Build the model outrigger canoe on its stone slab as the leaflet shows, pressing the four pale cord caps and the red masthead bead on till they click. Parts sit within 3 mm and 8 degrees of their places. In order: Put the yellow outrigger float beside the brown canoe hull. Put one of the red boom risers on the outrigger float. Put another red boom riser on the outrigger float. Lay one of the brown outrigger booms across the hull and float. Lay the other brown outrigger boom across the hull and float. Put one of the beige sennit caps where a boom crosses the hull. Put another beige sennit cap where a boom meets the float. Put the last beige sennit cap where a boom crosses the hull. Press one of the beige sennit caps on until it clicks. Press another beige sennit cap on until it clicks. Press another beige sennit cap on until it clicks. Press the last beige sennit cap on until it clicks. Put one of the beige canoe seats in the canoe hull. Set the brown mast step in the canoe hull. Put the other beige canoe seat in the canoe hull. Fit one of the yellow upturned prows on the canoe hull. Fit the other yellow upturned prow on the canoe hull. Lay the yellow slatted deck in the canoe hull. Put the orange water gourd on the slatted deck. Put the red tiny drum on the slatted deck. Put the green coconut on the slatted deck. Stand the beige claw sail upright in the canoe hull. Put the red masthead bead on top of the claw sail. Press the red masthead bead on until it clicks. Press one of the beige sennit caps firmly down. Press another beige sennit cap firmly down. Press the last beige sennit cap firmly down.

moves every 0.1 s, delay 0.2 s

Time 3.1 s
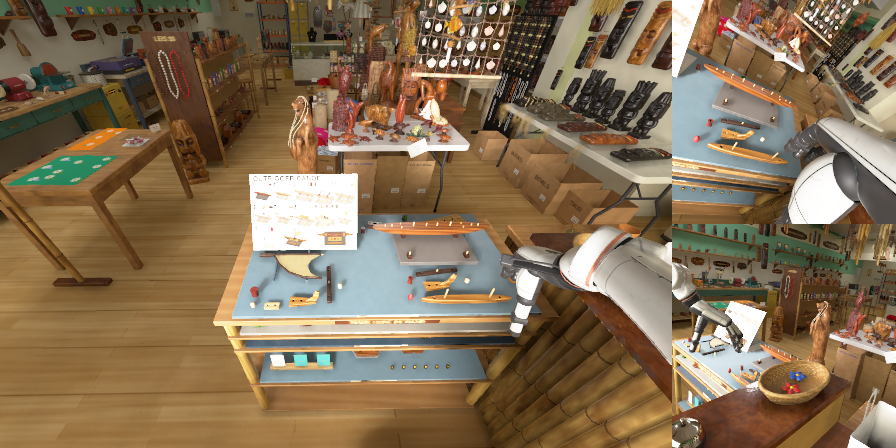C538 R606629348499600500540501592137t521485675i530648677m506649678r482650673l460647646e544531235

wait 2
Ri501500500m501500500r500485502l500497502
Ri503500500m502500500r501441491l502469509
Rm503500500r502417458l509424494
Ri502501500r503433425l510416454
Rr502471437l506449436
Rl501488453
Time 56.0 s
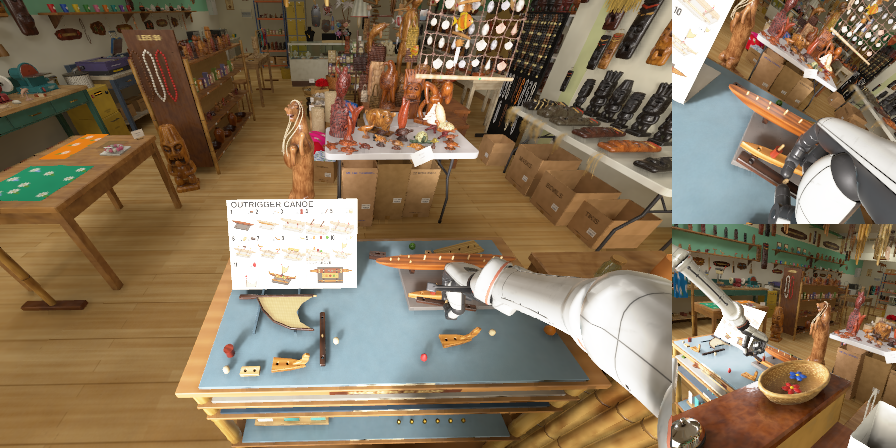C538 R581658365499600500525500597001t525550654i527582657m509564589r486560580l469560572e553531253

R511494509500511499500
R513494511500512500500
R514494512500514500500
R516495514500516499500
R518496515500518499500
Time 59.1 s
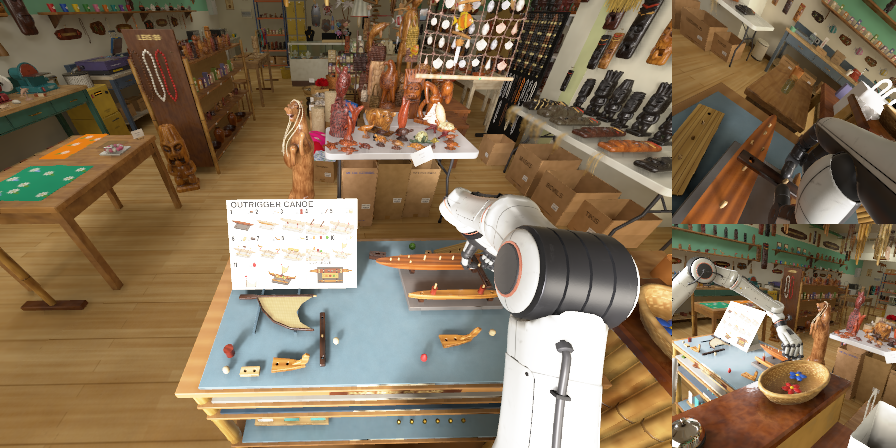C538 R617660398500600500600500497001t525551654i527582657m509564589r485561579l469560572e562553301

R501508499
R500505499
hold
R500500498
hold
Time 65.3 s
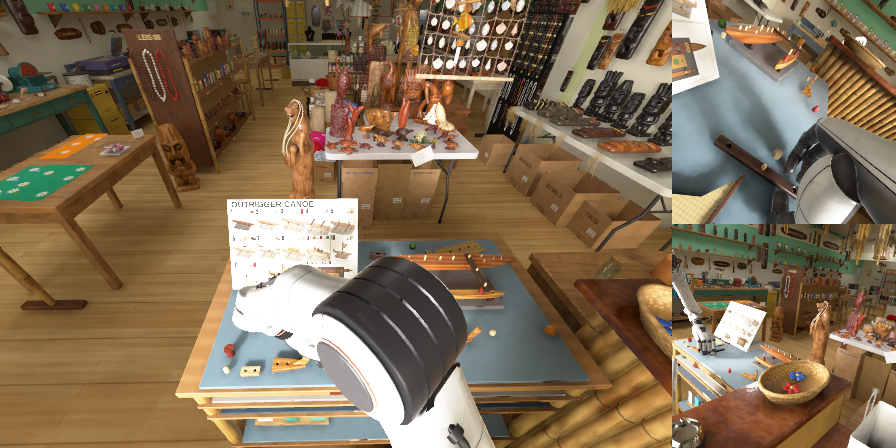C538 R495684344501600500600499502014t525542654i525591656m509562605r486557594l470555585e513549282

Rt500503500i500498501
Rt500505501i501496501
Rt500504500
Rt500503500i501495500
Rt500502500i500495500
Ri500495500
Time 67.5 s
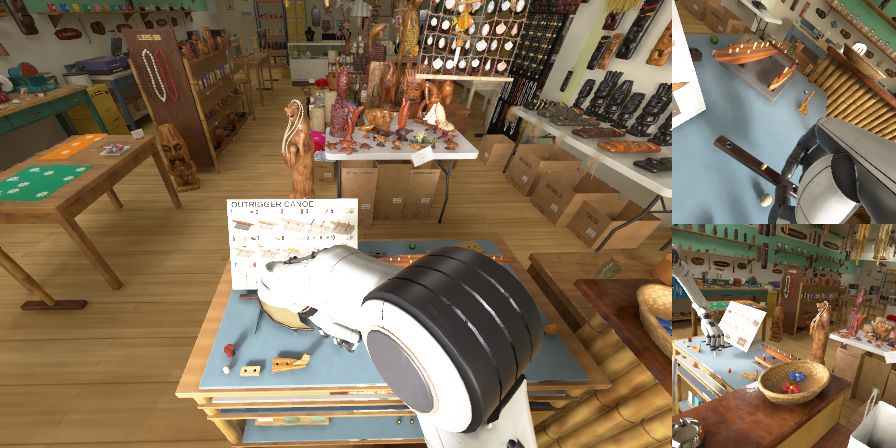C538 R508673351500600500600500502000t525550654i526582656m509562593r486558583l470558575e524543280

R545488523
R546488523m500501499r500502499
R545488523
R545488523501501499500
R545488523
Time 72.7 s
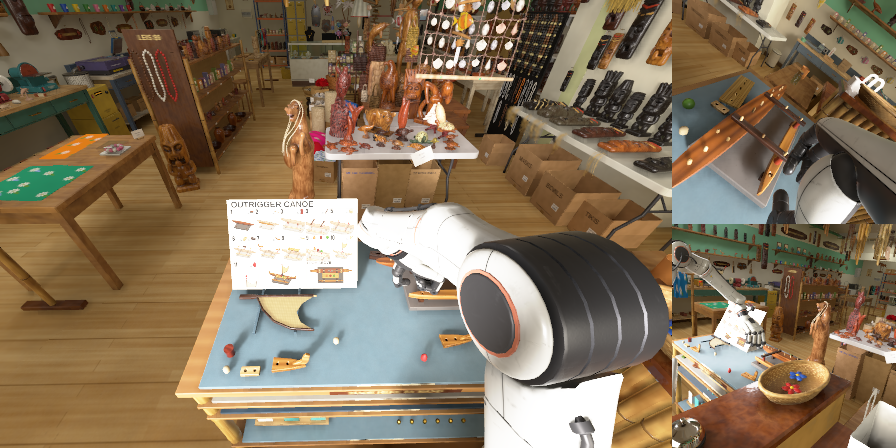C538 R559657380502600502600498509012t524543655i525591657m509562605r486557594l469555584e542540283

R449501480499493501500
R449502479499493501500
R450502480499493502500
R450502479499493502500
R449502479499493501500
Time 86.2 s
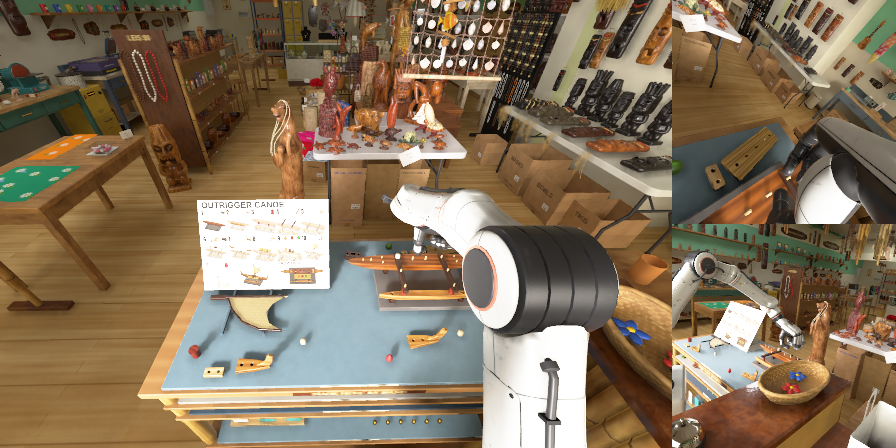C538 R580653414506600503587493550011t525544655i525590656m509562605r486557593l470555585e549548296

hold
R502500492500499500500t500499500i500501500 B501499500
R505501481
R508500466500498501500
R508500455499496502500
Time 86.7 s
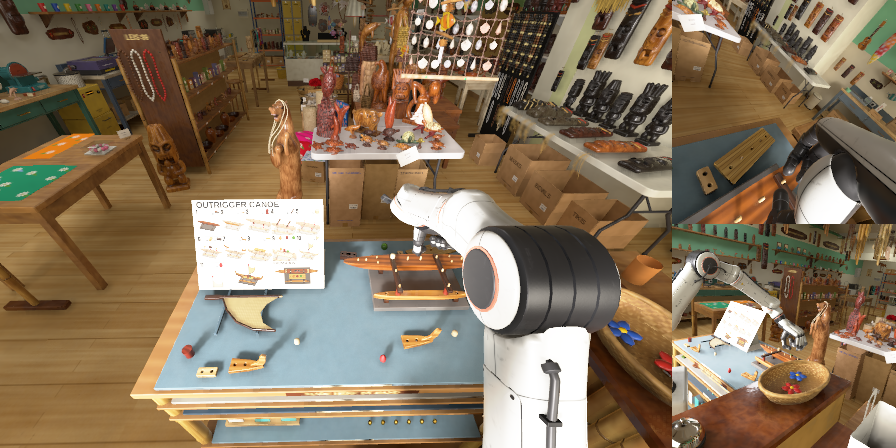C538 R581652412506600503586493550011t525544655i525590656m509562605r486557593l470555585e550547295

R509501448499495502500
R510502447499496502500
R510503447498496502500
R510505449498496502500
R510510450498496501500
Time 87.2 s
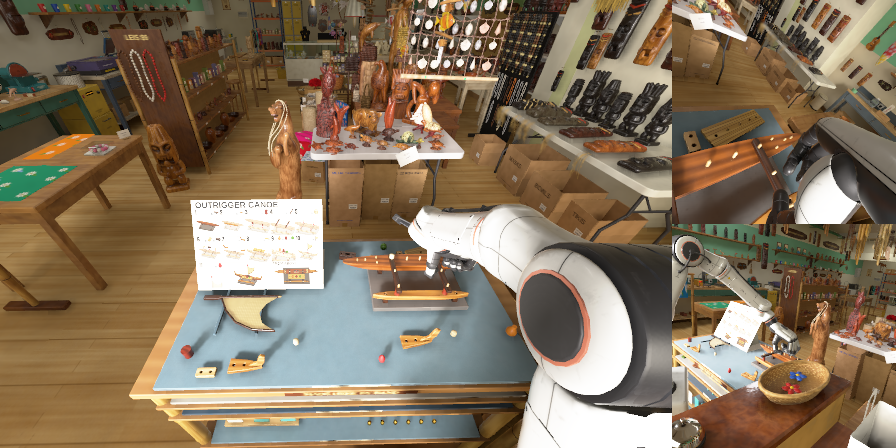C538 R584653389504600503582495556012t525543655i525591656m509562605r486557593l470555585e551537276

R509515453498496501500
R507522459498497501500
R506529465498498501500
R505533476498498501500
R504534485
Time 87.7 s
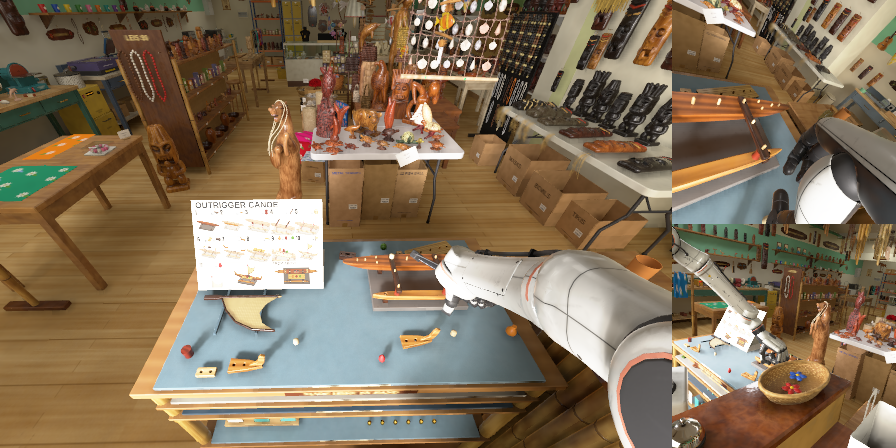C538 R588661364501600501578498563012t525543655i525591656m509562605r486557593l470555585e552532259

R501527493
R500517496
R500507499
hold
hold
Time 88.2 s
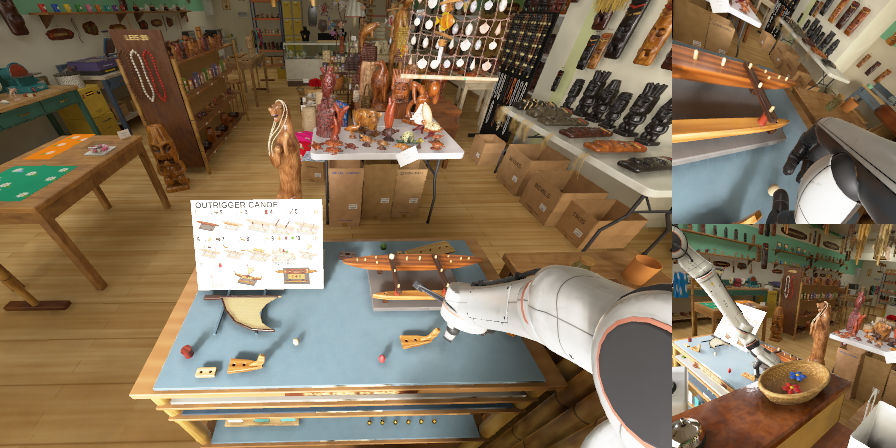C538 R590676356500600500577500564012t525543655i525591656m509562605r486557593l470555585e554533264

hold
R501507499
R501515499
R501517499
R501514500
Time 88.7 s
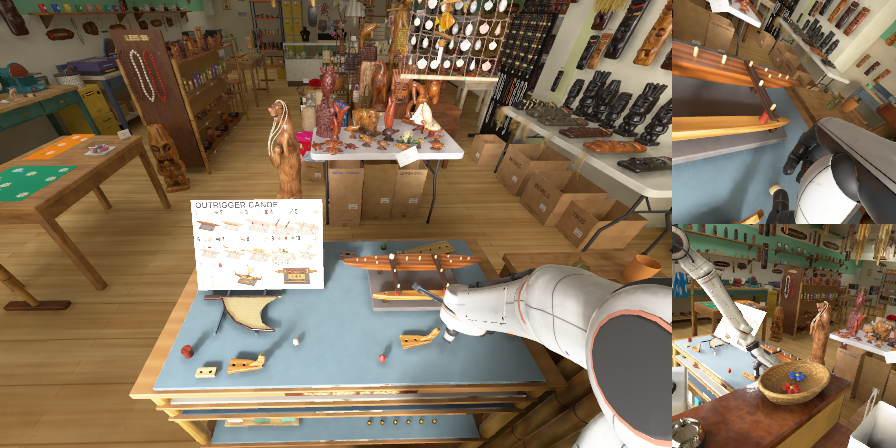C538 R590678356500600500577500564012t525543655i525591656m509562605r486557593l470555585e554534266

R500508499
hold
hold
hold
Rt499505500i500496500
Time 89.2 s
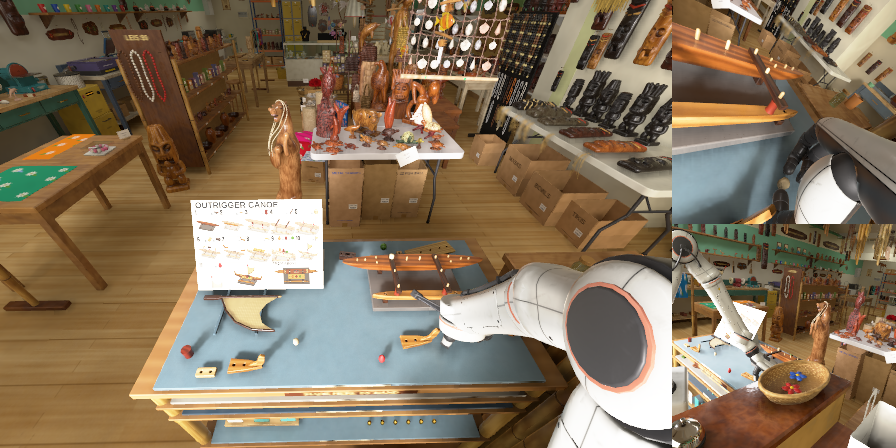C538 R590684356500600500577500564012t525543655i525591656m509562605r486557593l470555585e555536272

hold
Ri501495500
Rt500502500i500496500
Rt500502500i500496500
Ri500496500
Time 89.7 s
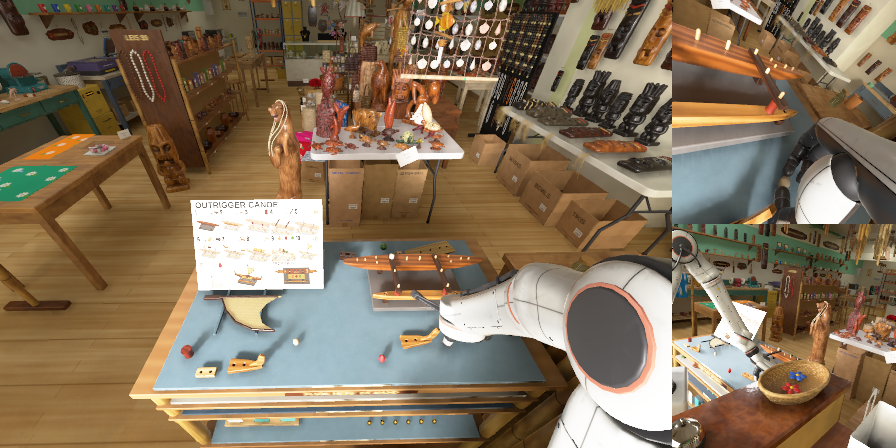C538 R590684356500600500577500564005t524548655i525587656m509562605r486557593l470555585e555536272

Rt500503500i500496500
Rt501499500i500500501
Rt501502498i501497498m499500499r500500499l500500499
Rt501506497i501494497m500499495r500500496l501500496
Rt501508496i501492496r500500496
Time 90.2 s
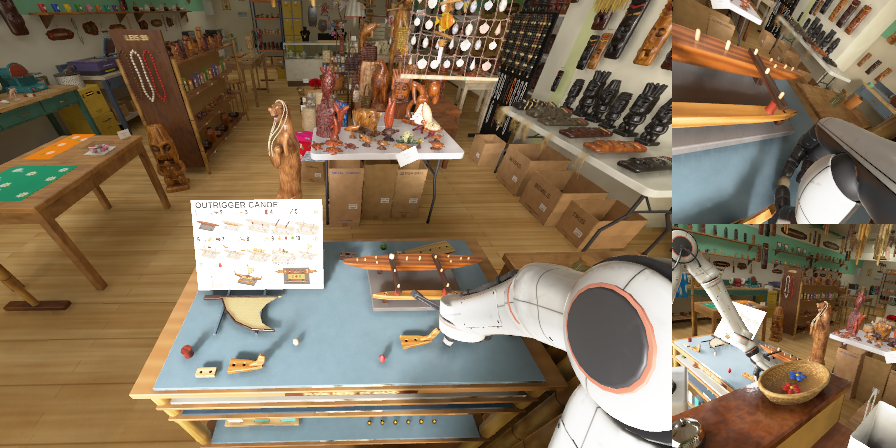C538 R590684356500600500577500564003t524549655i525584657m509562605r486557593l470555585e555536272

Ri501494497m500500495r500500496l501501496
R501495500t501508497i501493497m500500495r500501496l501501496
R501488500r500501496
R501477502m500500496r500501496l500501497
R500468504m500500496r500501496l500501497
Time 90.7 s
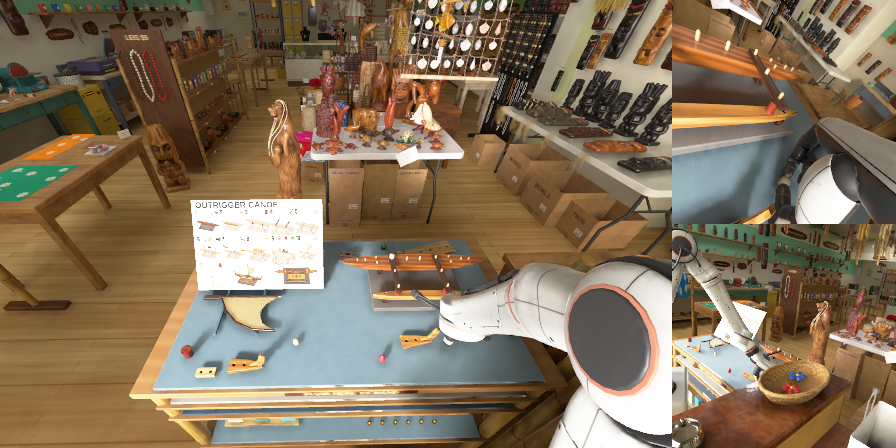C538 R590683356500600500577500564000t525551653i526582655m509562598r486557588l470556579e555535271

R499463510501502499500
R499462519501504499500m500501496r500501497l500501497
R499466528500505499500
R499472538501506498500m500501497r499502498l500501498
R498480542501507498500
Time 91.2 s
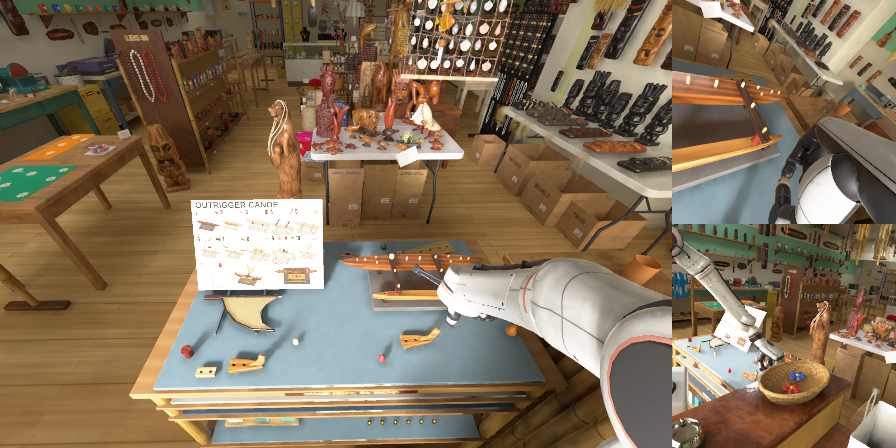C538 R590667361501600501579498561000t525551654i526582656m509562592r486558582l469558575e553533261

R499486539501508498500m500501499r499502498l500501499
R499493530502506498500
R500500518502503498500
R500503508
R500502502
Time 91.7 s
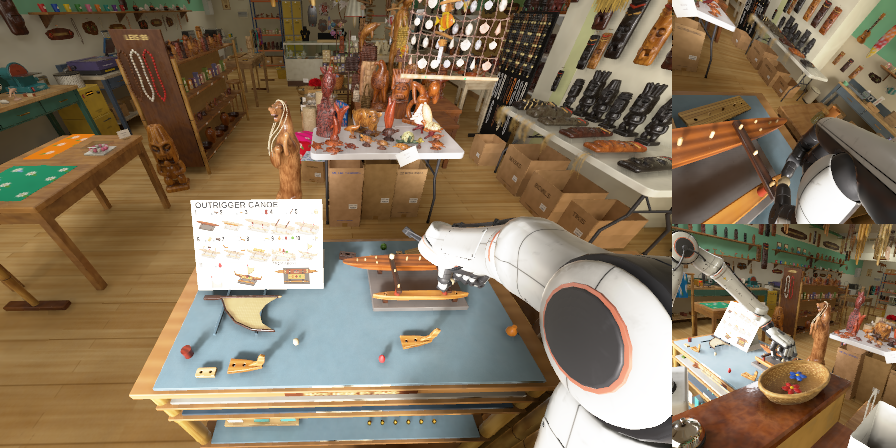C538 R590657381505600502586495551000t525551654i526582656m509563589r485561579l469560572e552536273

R500500499501500500500
hold
R501499499
R501500499
R501503499
R501506499
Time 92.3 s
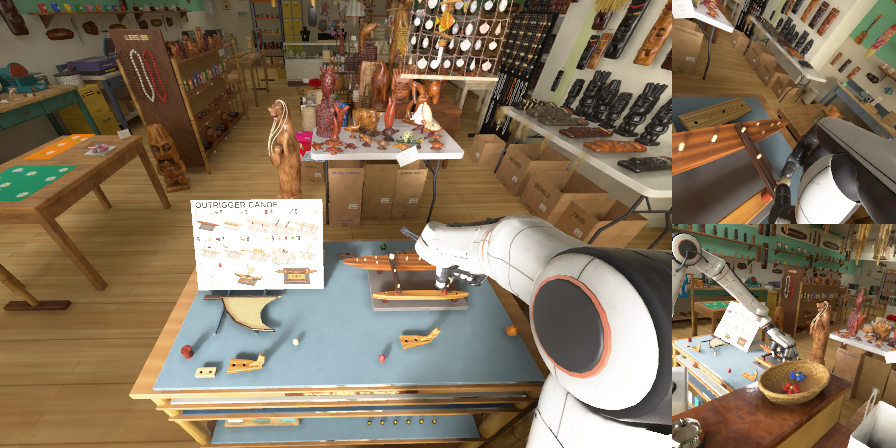C538 R589658383506600503586493550001t525551654i526582656m509564589r485561579l468560572e552537276

R500507499
R500507498
R500506498
R501504499
hold
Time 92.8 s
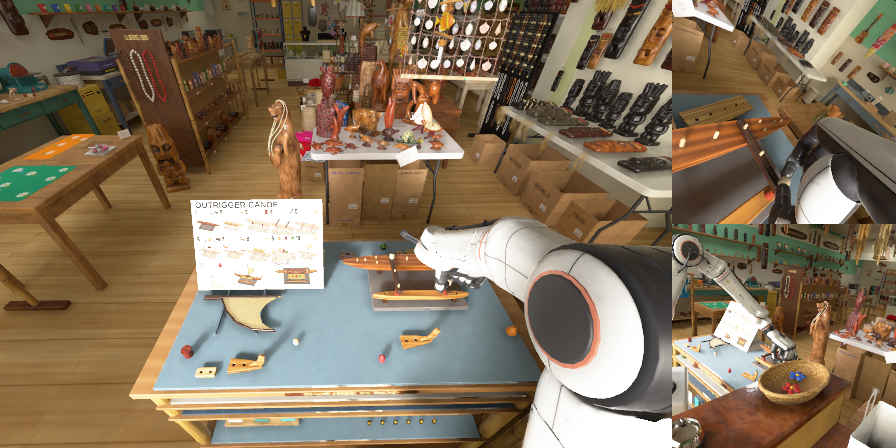C538 R590661383506600503586493550000t525551654i526582656m509564589r485561579l468560572e552538278

hold
Rt500505498i501494497
R500499499t500502499i500498499
R500498499t500499500i500501500
hold
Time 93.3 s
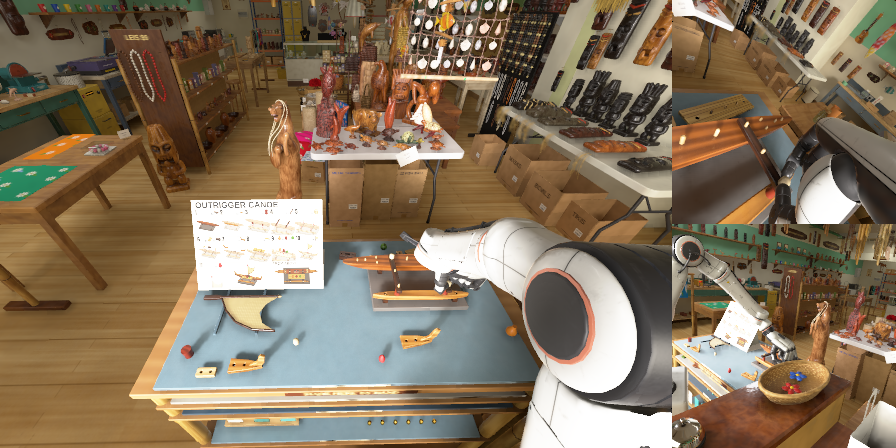C538 R590662384506600503586493550001t524551654i526582656m509564589r485561579l468560572e552538278

Rt501498500i500502500
Rt501498500i500502500
Rt500496500i499504500
hold
Rm500499505r500499502l500499502
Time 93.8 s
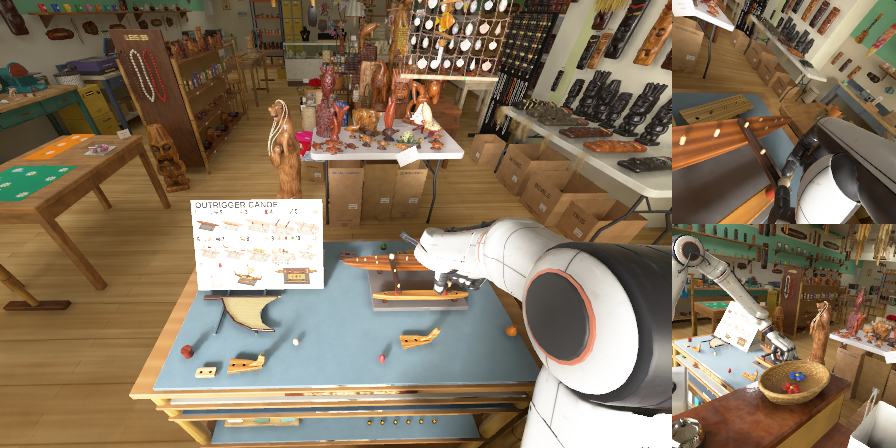C538 R590662384506600503586493550005t525548654i526585656m509564589r485561579l468560572e552538278

R501497499t500498500i500502500m500499508r500497509l501497507
R500491499t500498500i500502500m500500508r500499507l501498505
R497484498t500498501m500500509r500499504l501498507
R485482494m500499508r500500503l501499506
R472483490m500500503
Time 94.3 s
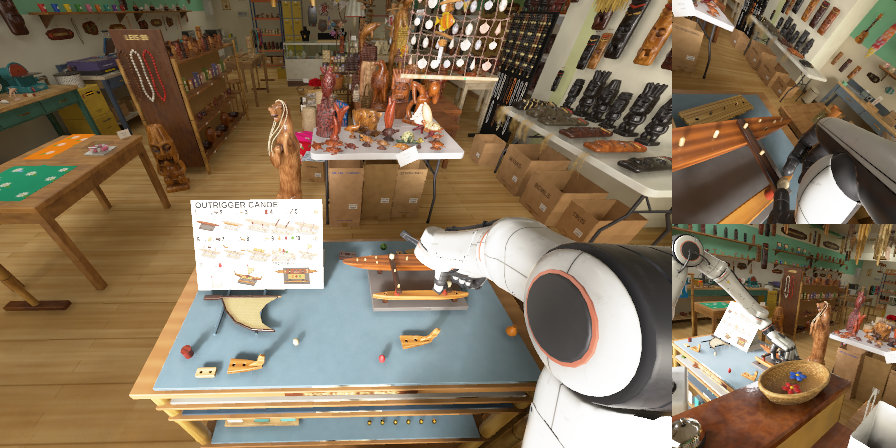C538 R590661384506600503586493550011t524544654i525589656m509563597r485558586l469557578e552538277

R461492487499500501500m499500503r500500503
R455501486r500500503l501500502
R452507485r500500503
R451509484499500501500
R451509484499500502500r500499502
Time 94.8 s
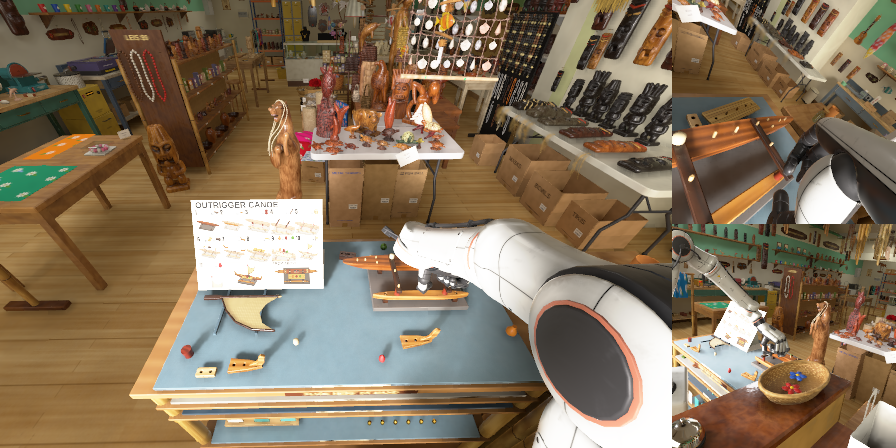C538 R573655379506600503587494550012t524543655i525590656m509562605r486558591l469556584e548535270

R451509485
R451509485
R451510484498499502500
R451509484
R452509484498500502500
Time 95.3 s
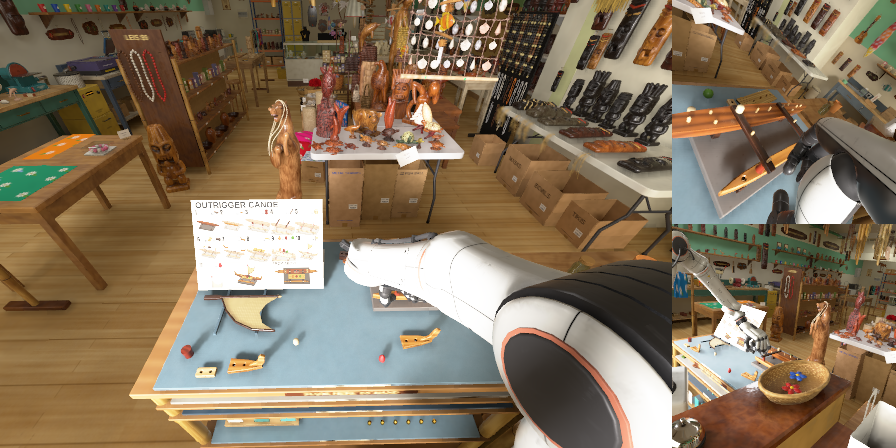C538 R547660372505600503587494549012t524543655i525590656m508562605r486557594l470556585e541535270

R451509485
R451509485499500503500
R452508485
R451509484
R450509484498499502500
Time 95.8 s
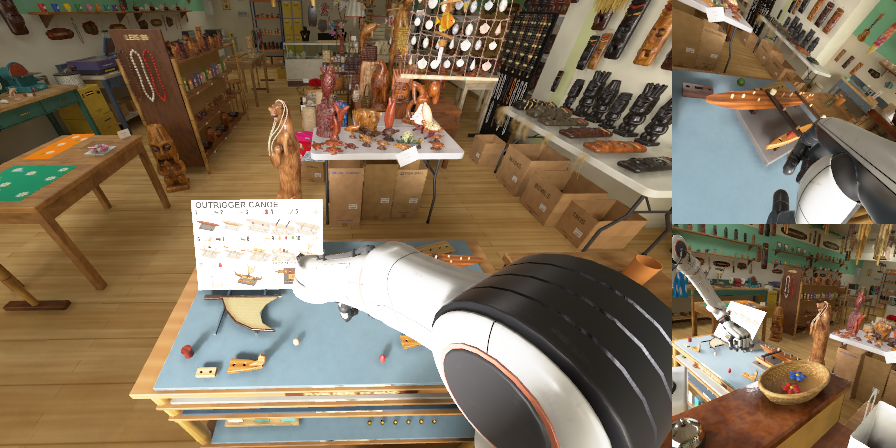C538 R520665364504600502587496550012t524543655i525590656m508562605r486557594l470556585e533537272

R451509485
R452509485499500502500
R453509485499500502500
R457510487
R465512489499500502500
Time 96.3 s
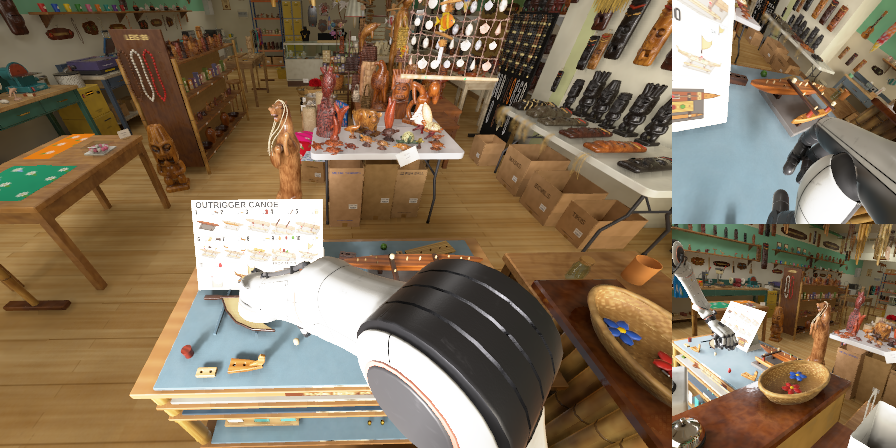C538 R493670356502600501587497550012t524543655i525590656m508562605r486557594l470556585e520542275

R477512493
R489510497
R496506499
hold
R501499499
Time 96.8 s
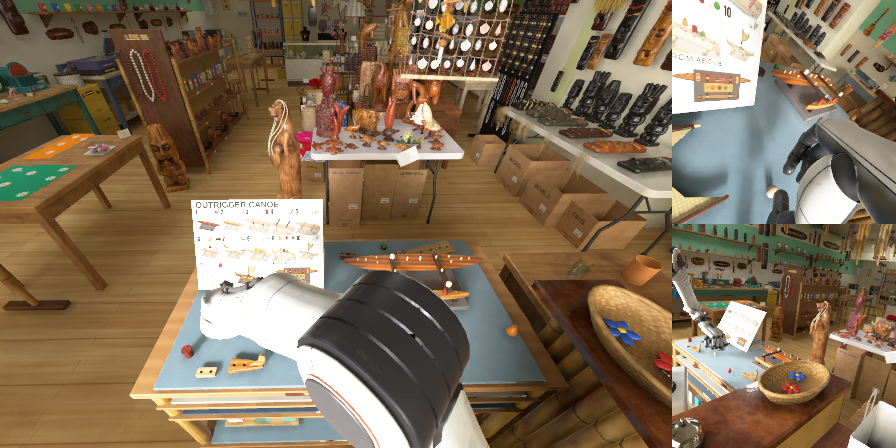C538 R477676351501600500587499549012t524543655i525590656m508562605r486557594l470556585e511547277

hold
R501501499
R501508500
R501515500
R501517500
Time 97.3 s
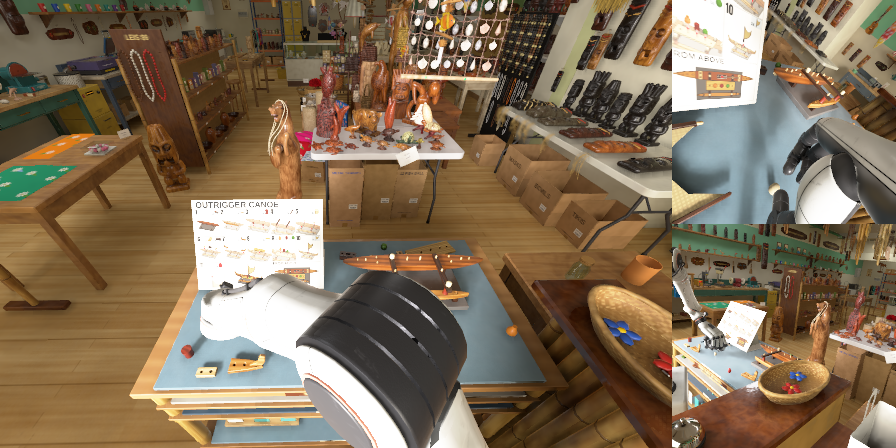C538 R476676351501600500587500550012t524543655i525590656m508562605r486557594l470556585e511547277

R501513499
R501507499
hold
hold
Rt500503500i500498501
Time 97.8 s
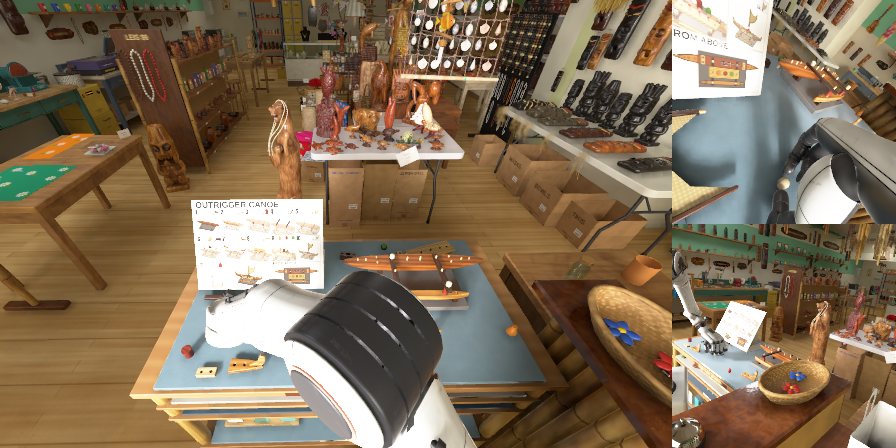C538 R477684351501600500587499550012t524543655i525590656m508562605r486557594l470556585e508550279

Rt500505500i500496501
Ri500495500
Rt500503500i500495500
Rt500502500i500495500
Rt500502500i501495500
Rt500503500i501494500
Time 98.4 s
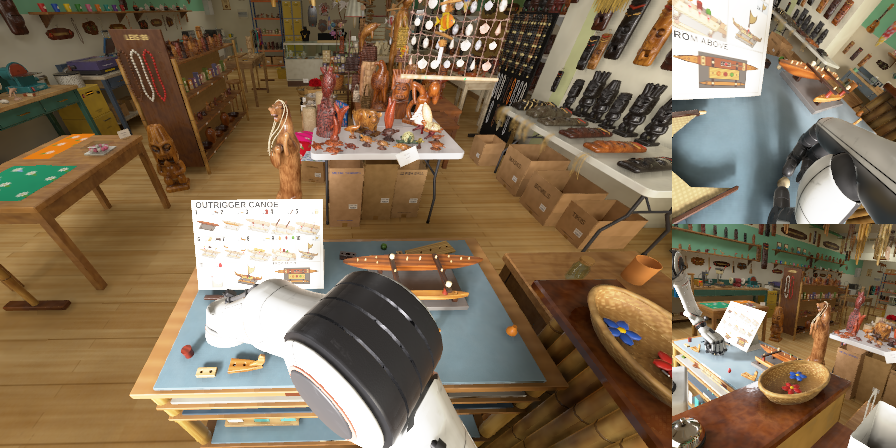C538 R477683351501600500587499550006t524547655i525587657m508562605r486557594l470556585e508550279

Rt500503500i501494500
Rt500500499i500498499l500500499
R501501499t501503497i501495497m500500497r500500497l500500497
Rt501507496i501493495m500500495r500500496l501500496
Rt501508496i501493496r500500496l501501496
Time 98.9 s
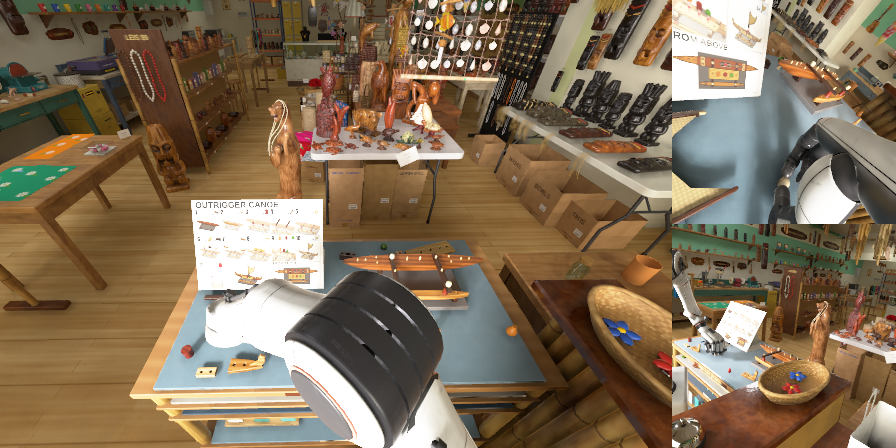C538 R477683351501600500587499550002t524550655i526583658m508562605r486557594l470556585e508550279

R501498500t501508497i501493497m500500495r500500496l501501496
R504492501m500500496r500500496l501501497
R510485504m500500496r500501496l501501497
R525481510i501493497m500500496r500501496l500501497
R538481516500500499500t502508497m500500496r500501496l500501497
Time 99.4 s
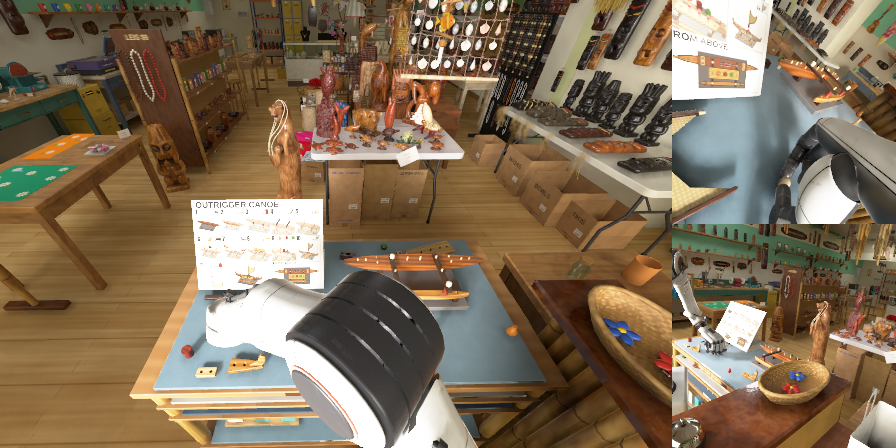C538 R477683351501600500587499550000t524551653i526581656m509562598r486557587l470557579e509549279

R547482519m500500496r500501496l500501497
R549483520501500499500m500501496l500501497
R549483520502500498500r499502498
R549483520m500502498r499502498
R549483520501500498500
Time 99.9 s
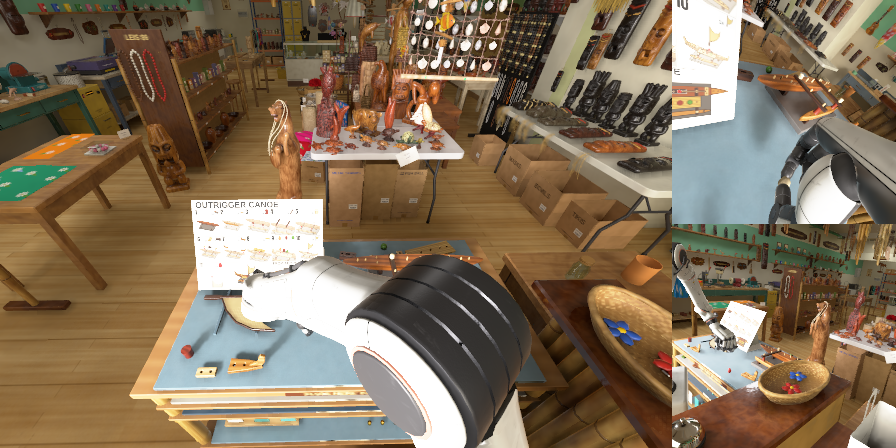C538 R497673360501600500587499550000t524551654i526581656m509562591r486558581l469559574e521543277

R549483521501500498500
R550483521
R550483521502500498500
R549483520502501497500
R549484520502501497500
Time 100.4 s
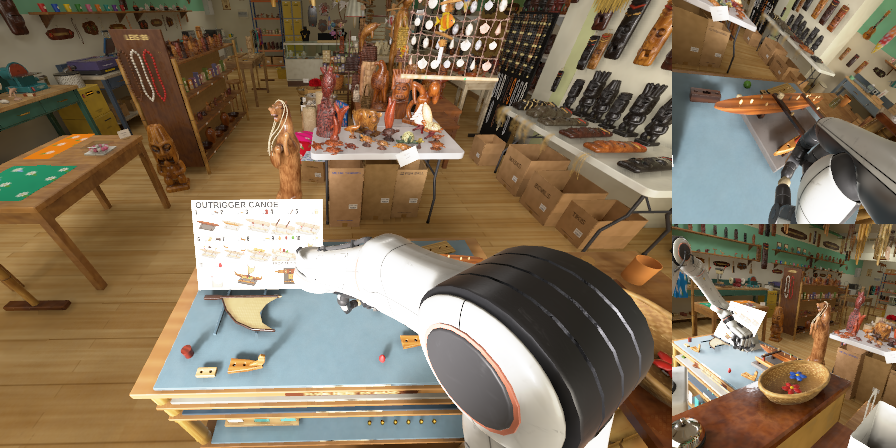C538 R524664371502600501586498550000t524551654i526581656m509564589r486560580l469559573e533538275

R546486519
R540490516502500498500
R527497511
R515504505
R506504502
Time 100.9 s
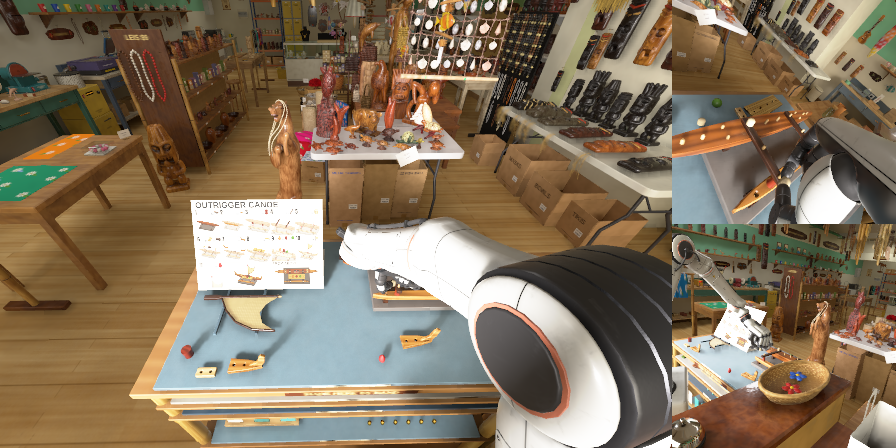C538 R548657381505600502586495550000t524551654i526581656m509564589r486560580l469559573e541537275

hold
hold
hold
R501502499
R501505499
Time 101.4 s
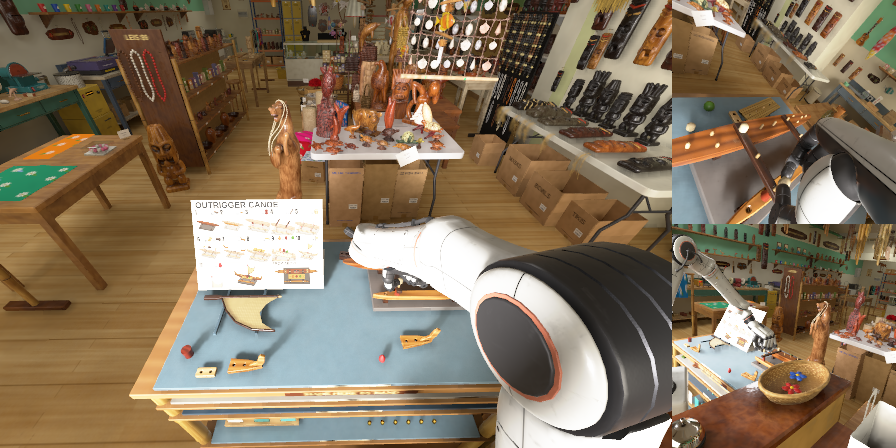C538 R552658383506600503586494550000t524551654i526581656m509564589r486560580l469559573e542538277

R501507499
R501507498
R501507498
R501505499
R501502499
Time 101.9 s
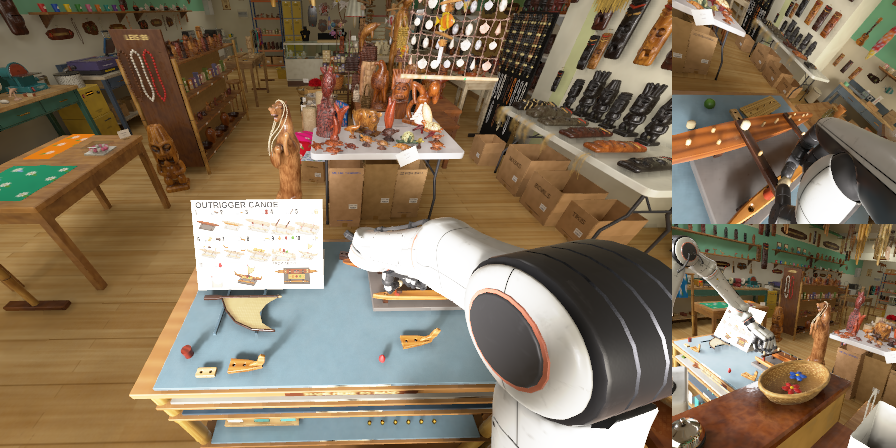C538 R553661383506600503586493550000t524551654i526581656m509564589r486560580l469559573e541538278

hold
hold
Rt501506498i501494498r500501499
R501499499t500502499i500498499
R501498499t500499500i500501500r500499500
R501498499t500499500i500501500r500499500
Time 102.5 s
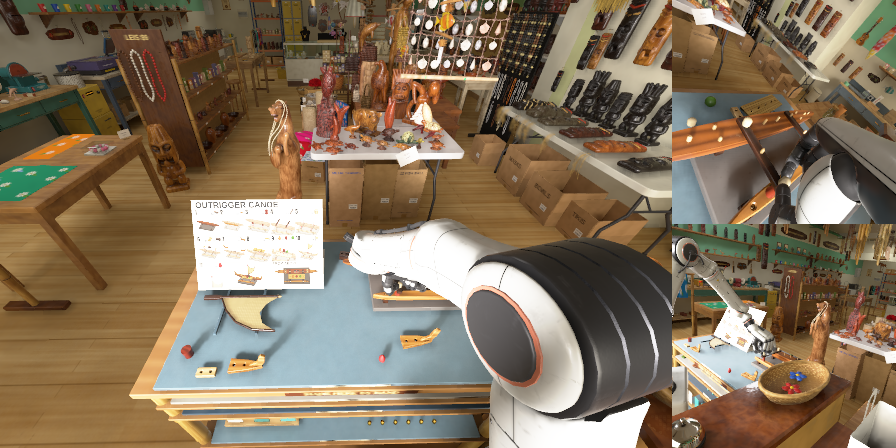C538 R553663383506600503586493550000t524551653i526581656m509564589r486560580l469559573e541539279

Rt500498500i500502500
Rt500498500i500502500
Rt500495500i499506499m500499502r500500502l500499502
Ri499505500m500499508r500497504
Rt500497501m500499508r500498508l501498507
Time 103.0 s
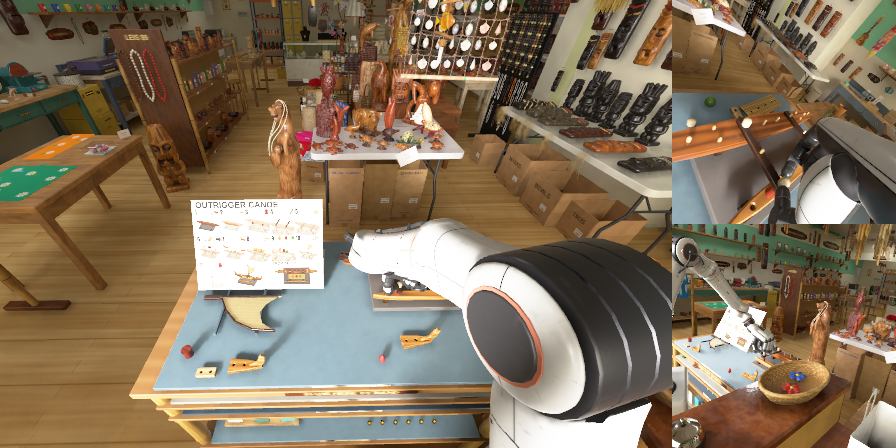C538 R553662383506600503586493550005t524548654i526584656m509564589r486559580l469559573e541539279

R500497499t500500501i500500501m500500509r500499506l501499504
R500490499m500499507r500500504
R500483500500498500500m500498506r500500503l501498504
R499481505500492500500m500500503r500500503
R497483510499485500500m500500503r500500503l501498504
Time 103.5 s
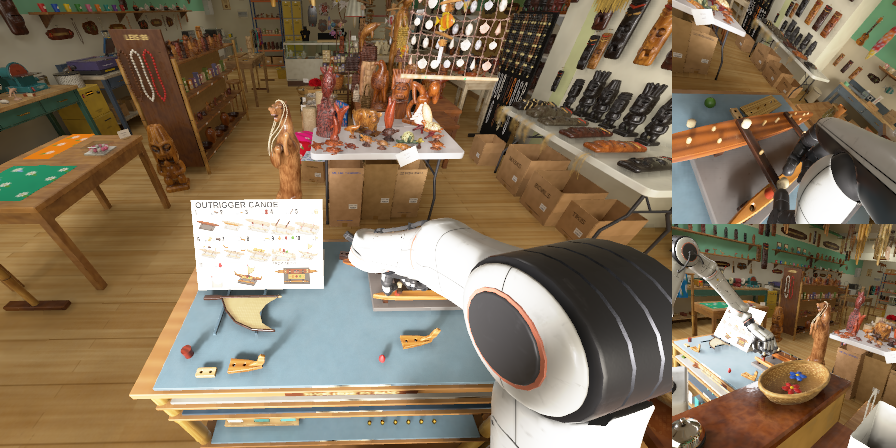C538 R553661383506600503586493550010t524544655i525589657m509562601r486557588l469557578e541538278

R496488513499482500500m500501502r500500503l500500503
R497493514500481500500r500500503
R497495514500481500500
R497496514500481500500
R496498514500481501500
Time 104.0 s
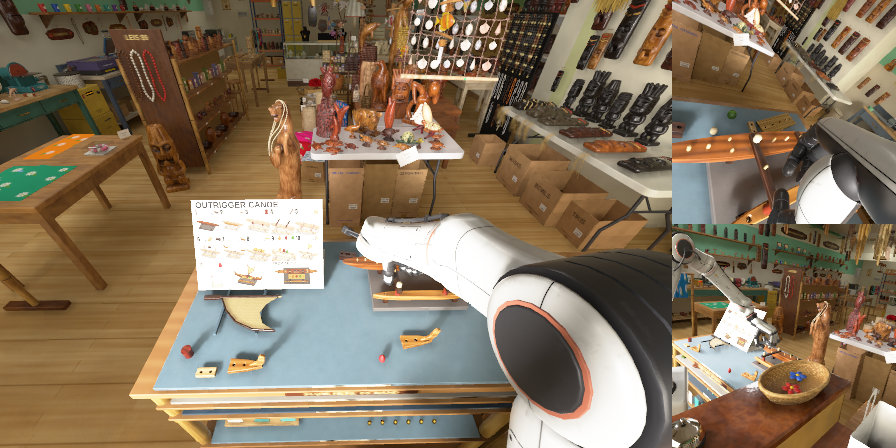C538 R551654389506600503570494571010t524545655i525589657m509562605r486557593l470555584e544536274

R497499513500481501500
R497498513501481501500
R496498514501482501500
R497499514500482501500
R497500513500482501500
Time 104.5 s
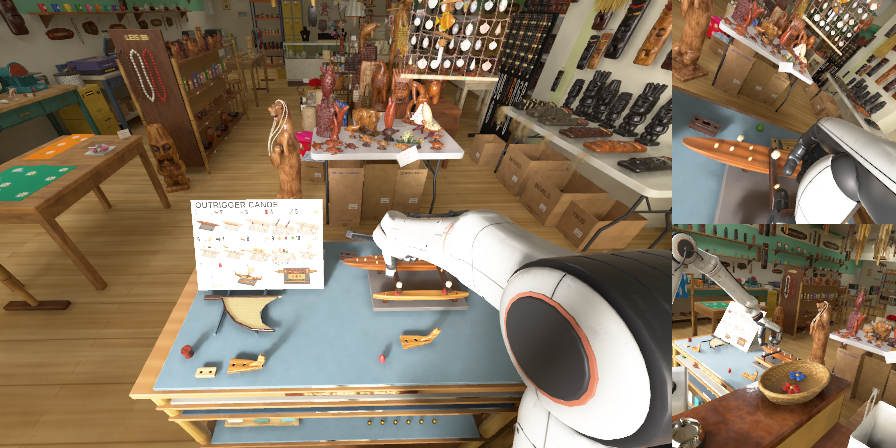C538 R549653396505600503544495590010t524545655i525589657m509562605r486557594l470555585e546536274

R498499512500484501500
R498499510501486501500
R498499510501487501500
R498499509500487501500
R498499510500487501500
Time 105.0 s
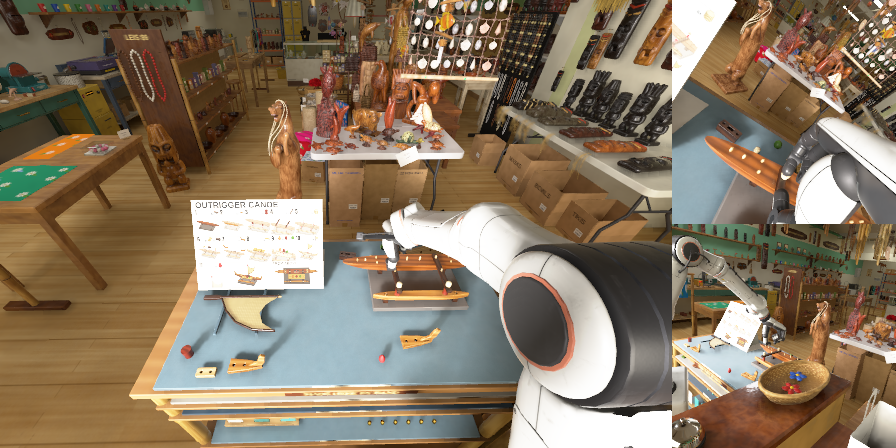C538 R546653405503600503510497599010t524545655i525589657m509562605r486557594l470555585e548538279

R498500509500486501500
R497500510500485501500
R497500512500484501500
R496500513500483501500
R496500513500482501500
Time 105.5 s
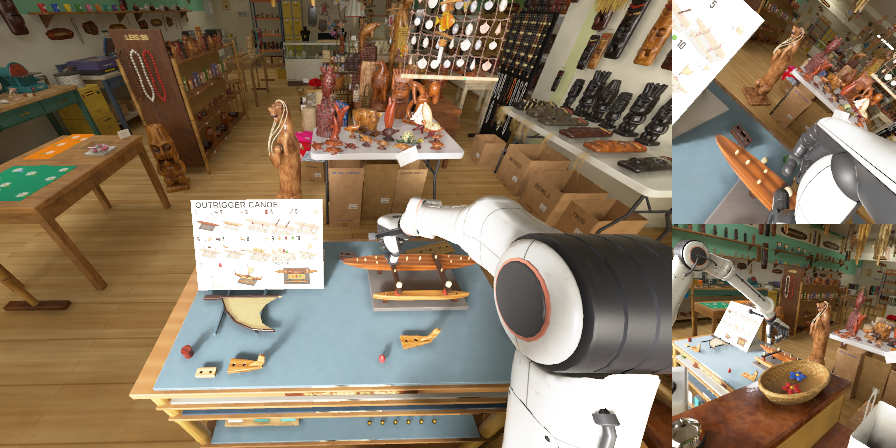C538 R545653410502600503483498599010t524545655i525589657m509562605r486557594l470555585e551541285

R496501514499481501500
R496502514499481501500
R496503514499481502500
R496504513500482502500
R496506514500481501500
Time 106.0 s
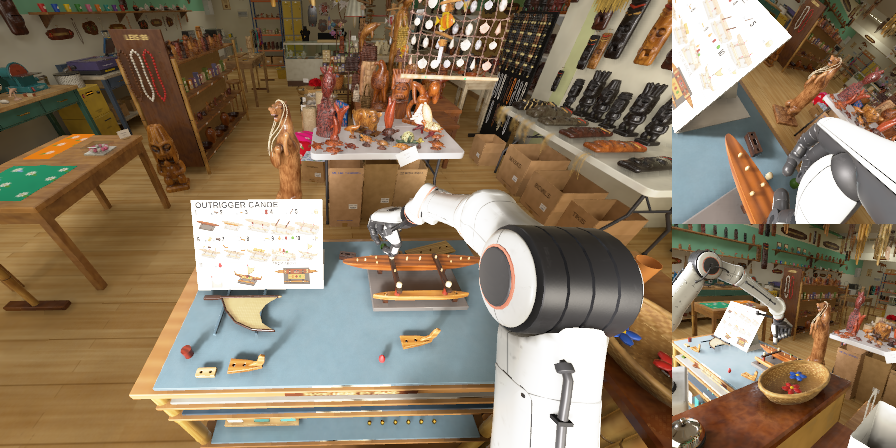C538 R543654419502600502451499587010t524545655i525589657m509562605r486557594l470555585e554549296

R496507514499481501500
R496509514499482501500
R496510514499482501500
R496514513499481501500
R497518513499482501500
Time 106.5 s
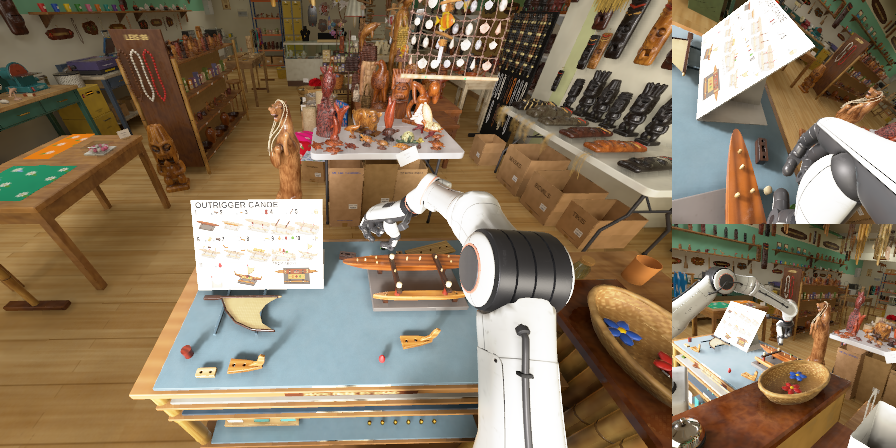C538 R541657426501600501425500567010t524545655i525589657m509562605r486557594l470555585e557562310

R497526512499484501500
R497531510500487501500
R498527505500492501500
R500518501
R501507499
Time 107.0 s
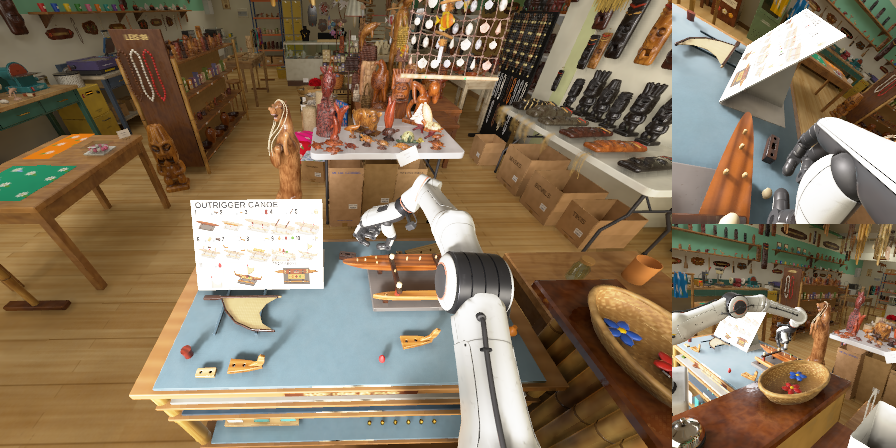C538 R538668433500600500408500538010t524545655i525589657m509562605r486557594l470555585e559588325

R501502499
hold
R500499499
hold
hold
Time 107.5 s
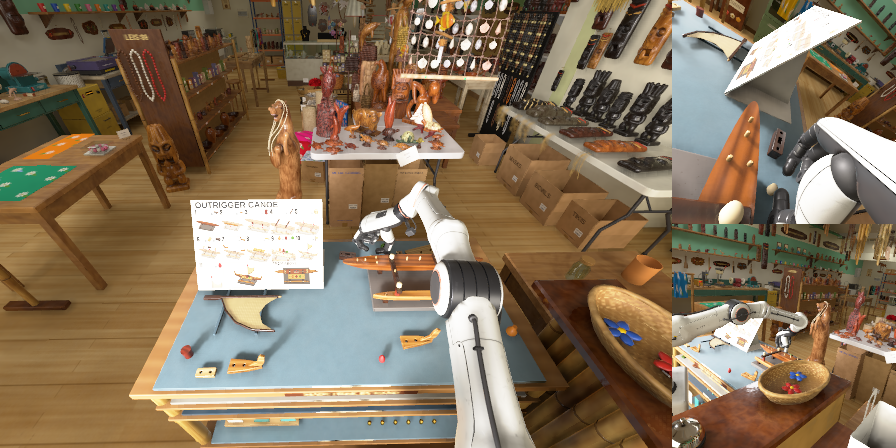C538 R538675435499600500406500534010t524545655i525589657m509562605r486557594l470555585e559593327

R500498498
hold
R500498498
hold
hold
R501507498
